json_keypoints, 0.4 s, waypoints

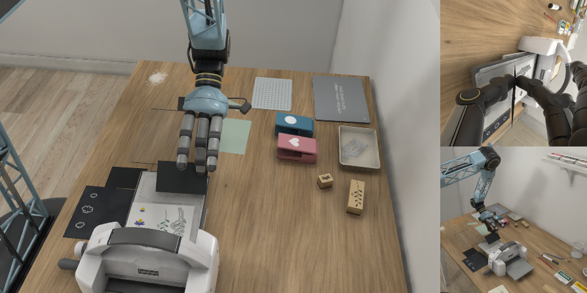R 590 -17 874, 3 -78 -63, 5 -63 78, 0, tips 0 -9 177, 30 95 176, 0 12 179, -30 95 176. Camera 735 -637 1557, -12 70 -70, 99 15 -1
{"arm": {"points": [586.4, 76.4, 948.9, 589.5, -10.7, 865.8, 590.4, -23.2, 881.4], "thumb": [0.0, -9.3, 177.1], "index": [30.3, 94.7, 176.3], "middle": [0.0, 12.5, 179.2], "ring": [-30.3, 94.8, 176.3]}}

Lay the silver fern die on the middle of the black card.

{"arm": {"points": [615.0, 65.7, 942.1, 619.2, -23.5, 861.4, 620.1, -35.6, 877.3], "thumb": [0.0, 3.5, 171.3], "index": [30.3, 94.9, 176.2], "middle": [0.0, -6.3, 171.5], "ring": [-30.3, 95.0, 176.2]}}
